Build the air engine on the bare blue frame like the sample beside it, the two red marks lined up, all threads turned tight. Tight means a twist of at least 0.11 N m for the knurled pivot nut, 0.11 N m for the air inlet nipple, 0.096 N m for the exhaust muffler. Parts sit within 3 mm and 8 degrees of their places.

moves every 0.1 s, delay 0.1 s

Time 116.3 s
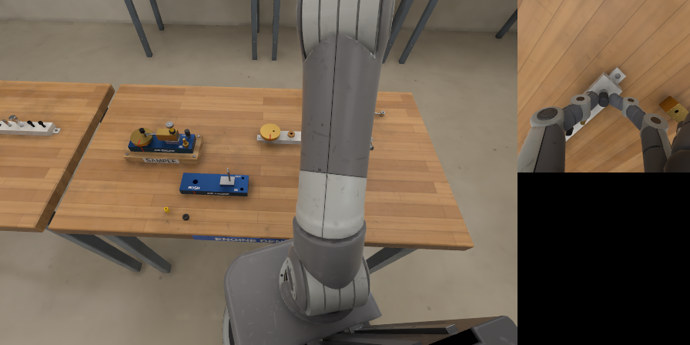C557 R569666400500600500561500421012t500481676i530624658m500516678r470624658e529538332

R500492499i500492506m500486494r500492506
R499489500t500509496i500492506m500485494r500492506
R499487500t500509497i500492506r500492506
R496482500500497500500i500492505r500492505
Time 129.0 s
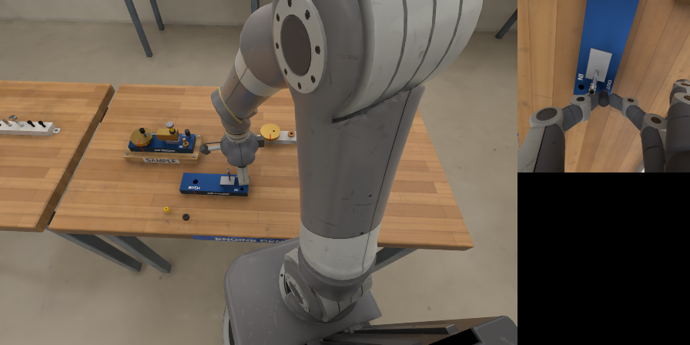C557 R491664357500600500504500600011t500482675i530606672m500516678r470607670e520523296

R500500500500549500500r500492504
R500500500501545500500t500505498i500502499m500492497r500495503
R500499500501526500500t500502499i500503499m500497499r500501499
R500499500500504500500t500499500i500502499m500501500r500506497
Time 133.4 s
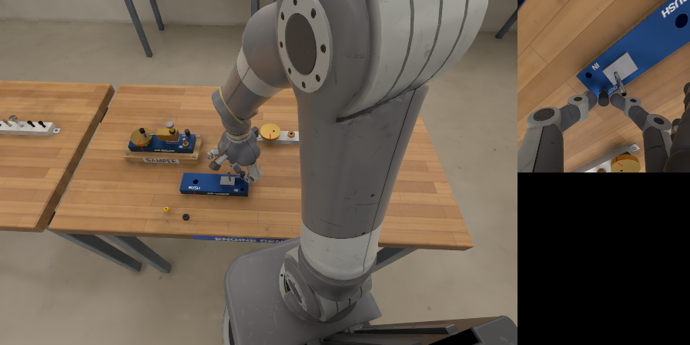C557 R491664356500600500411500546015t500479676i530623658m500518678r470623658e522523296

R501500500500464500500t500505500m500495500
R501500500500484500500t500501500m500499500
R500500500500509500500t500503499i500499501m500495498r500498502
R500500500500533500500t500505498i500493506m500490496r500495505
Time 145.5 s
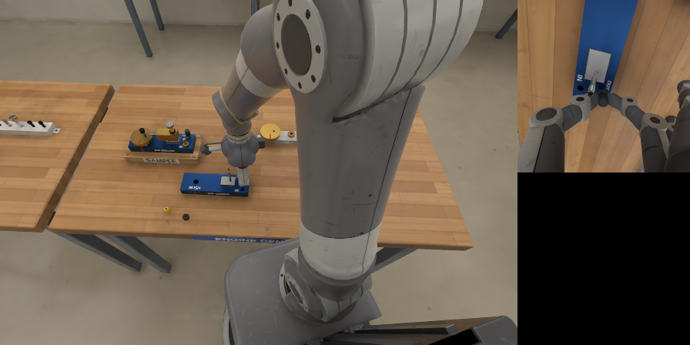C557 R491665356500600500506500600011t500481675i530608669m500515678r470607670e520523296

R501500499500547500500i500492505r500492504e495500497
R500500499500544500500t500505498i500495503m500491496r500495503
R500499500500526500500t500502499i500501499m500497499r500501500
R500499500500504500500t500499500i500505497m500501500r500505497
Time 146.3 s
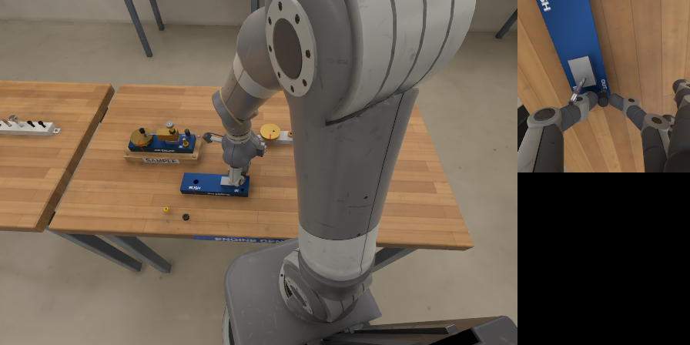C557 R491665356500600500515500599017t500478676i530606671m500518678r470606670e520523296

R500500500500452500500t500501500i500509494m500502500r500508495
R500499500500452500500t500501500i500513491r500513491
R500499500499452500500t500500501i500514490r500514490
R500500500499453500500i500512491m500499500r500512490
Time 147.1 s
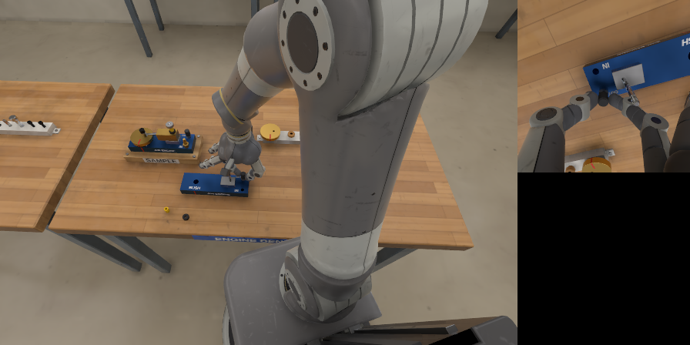C557 R491665356500600500404500528013t500480677i530623658m500516679r470624657e522523297

R500500501500509500500t500504498i500500499m500494497r500498502
R500500500500532500500t500507497i500497503m500490496r500496504
R500500500500545500500t500509497i500493506m500488496r500493506
R500500500500548500500i500492506m500489496r500492506
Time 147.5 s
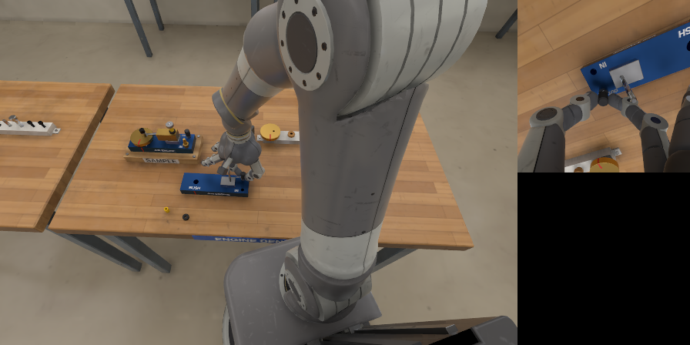C557 R491665356500600500423500564011t500481676i530619662m500515678r470621660e521523297

R500500500500548500500i500491507r500492506
R500500500500548500500i500493505r500492506
R500500500500547500500i500493504r500492505
R500500500500547500500i500496502r500492505
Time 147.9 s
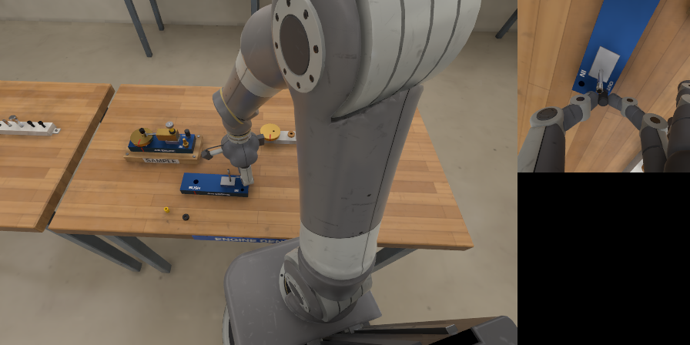C557 R491665356500600500487500599011t500481676i530609669m500515678r470611667e520523296

R499500500500548500500i500495503r500492505
R499500500501548500500i500493504r500492505
R499500500501544500500i500492504r500492505
R499500500500527500500i500495503r500491504
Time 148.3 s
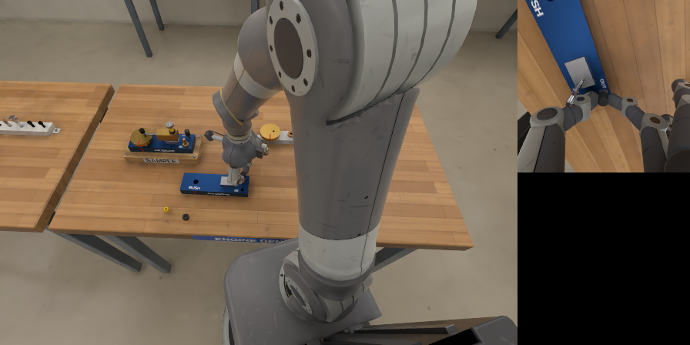C557 R491665356500600500559500580011t500481676i530600674m500515678r470600674e519523295

R500500500i500496502
R501500500500501500500i500496502r500495502
Ri500498501
Rt500506498m500492497
R501500499500499500500t500502499i500501499m500497499r500501500
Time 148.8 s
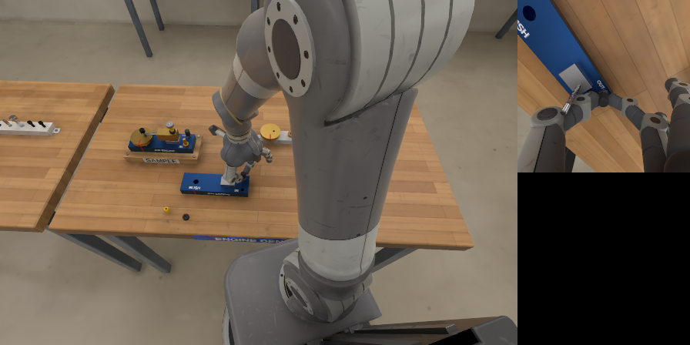C557 R491665356500600500562500578011t500481676i530598675m500515678r470594676e519523295

R501500499500498500500t500499500m500501500
R501500499500498500500t500498500m500502500
R500500500500494500500t500497500i500501500m500503500
R500500500500477500500t500497500
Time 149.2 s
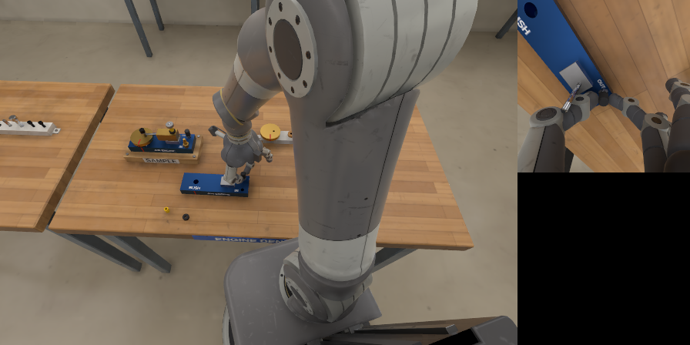C557 R491665356500600500558500582015t500479676i530598675m500518678r470596676e519523295

R500500500500459500500m500502500
R500499500500452500500i500512493r500514492
R500499500500451500500i500516490m500501500r500518489
R500500500500450500500i500516490r500522486
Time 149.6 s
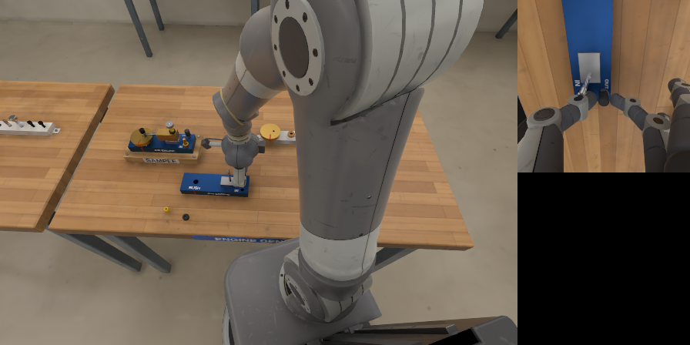C557 R491665356500600501493499600019t500477676i530608670m500520678r470606670e521523296

R500501500499450499500i500514490r500517488
R500500500499450499500i500510491r500511492
R500500500500451500500i500507494r500506495
R500500500500451501500i500505496
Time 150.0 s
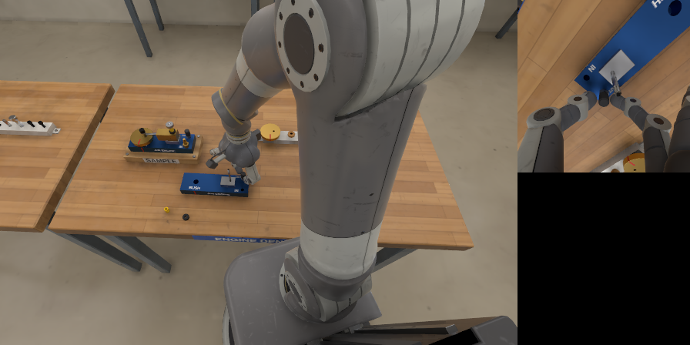C557 R491665356500600500425500566020t500477676i530620661m500520678r470623659e522523296

R500500500500450500500
R500500500500462500500r500501499
R500500500500483500500
hold
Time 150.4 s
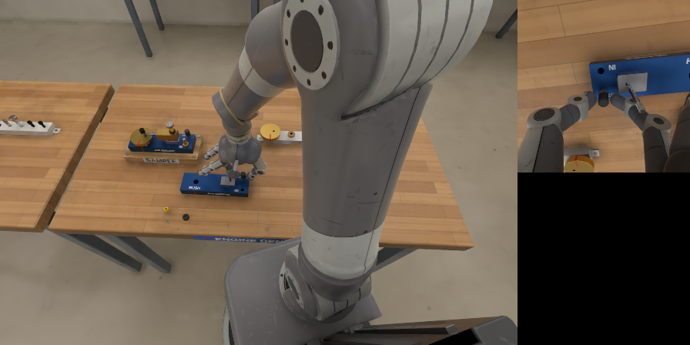C557 R491665356500600500402500518020t500477676i530623659m500520678r470624657e522523297

hold
R500500500500500500500t500506500m500495500
hold
Rt500506500m500495500
Rt500501500m500499500
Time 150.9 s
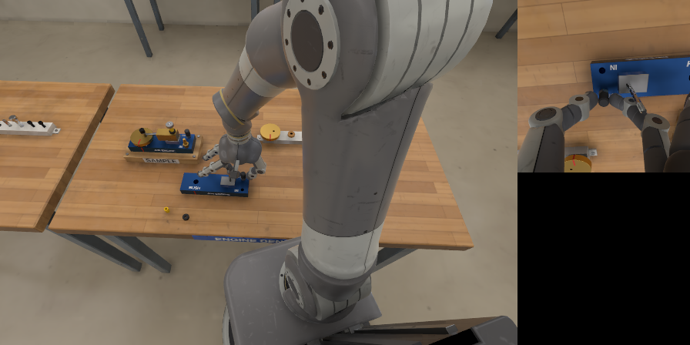C557 R491665356500600500402500518013t500481676i530623659m500517679r470624657e522523297

Rt500510496i500499500m500485494r500497503
Rt500519491i500496503m500471485r500493506
Rt500526486i500493506m500461477r500493506
R500499500t500525487i500494505m500462478r500492506
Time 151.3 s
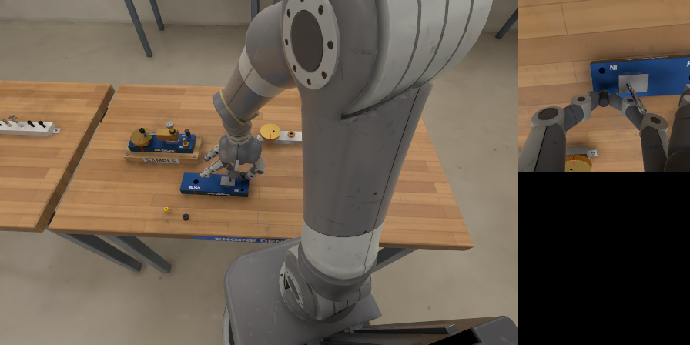C557 R491665356500600500402500518009t500483675i530616665m500515678r470619662e522523297

Rt500525488i500495504r500492506
Ri500495503r500492506
Ri500496503r500492505
Ri500497502r500492505
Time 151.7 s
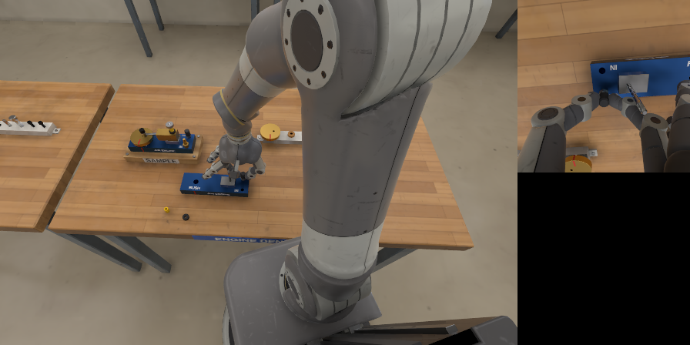C557 R491665356500600500402500518009t500483675i530610669m500515677r470610668e522523297

Ri500495503r500492505
R500499500500506500500i500498501r500492505
R500500500500516500500i500498501r500493504
R500500500500523500500i500497502
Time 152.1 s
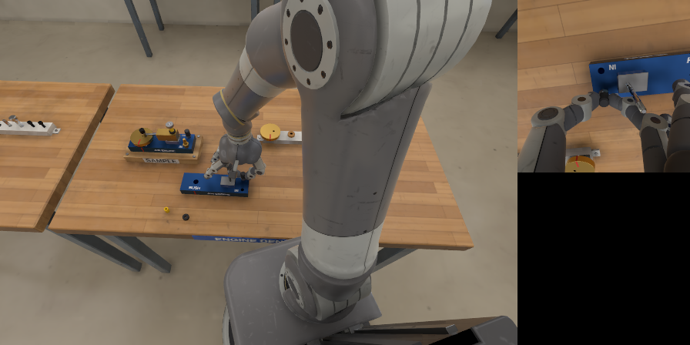C557 R491665356500600500406500534009t500483675i530606671m500515677r470600675e522523297

R500500500500525500500
R500500500500525500500
R500500500500525500500
R500500500500520499500i500501499r500498500
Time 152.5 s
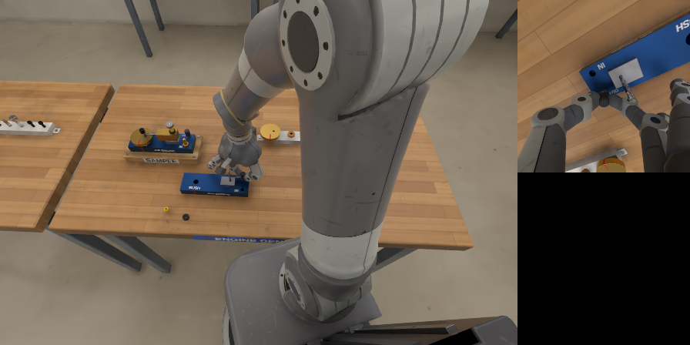C557 R491665356500600500422500563009t500483675i530603673m500515677r470599675e522523297

hold
R500500500500502500500i500500499r500498501
Ri500498501r500498501
Ri500496502
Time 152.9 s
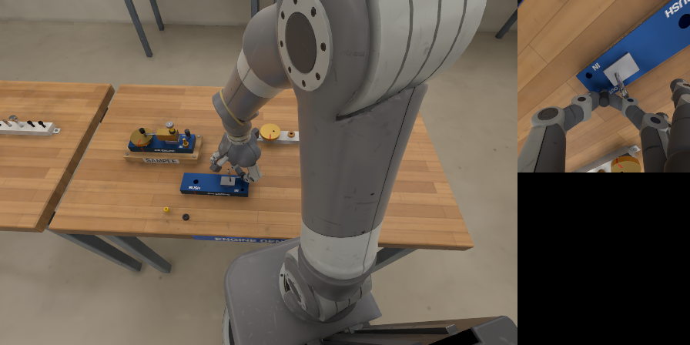C557 R491665356500600500427500569009t500483675i530602673m500515677r470596676e521523297

Ri500495503
hold
hold
hold
R500501500500513500500
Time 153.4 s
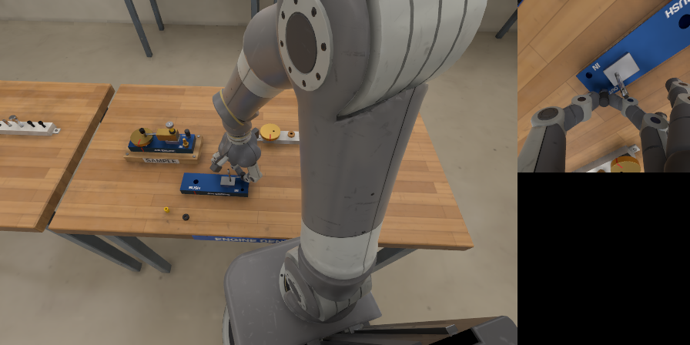C557 R491665356500600500427500569009t500483675i530598676m500515677r470595676e521523297

R500501500500523500500
R499500499500516500500
R499500499500506500500
hold
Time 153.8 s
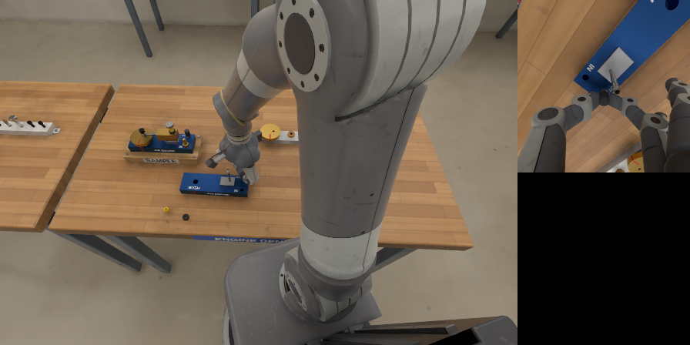C557 R491665356500600501443500582009t500483675i530598676m500515677r470595676e521523296

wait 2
R499499500t500519491m500471485
R499499500499500500500t500507497m500489496
R499499500500499500500t500499500m500501500
Rt500498500m500502500
Rt500497500m500503500
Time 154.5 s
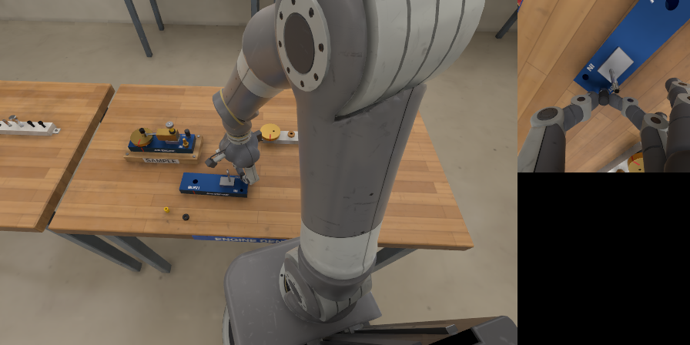C557 R491665356500600500443500582013t500481676i530598676m500517678r470595676e521523296

R500500500t500497500m500503500
Rt500495500i500513492m500504500r500515492
Ri500515491r500520489
R501497501t500499500i500516490m500501500r500520488
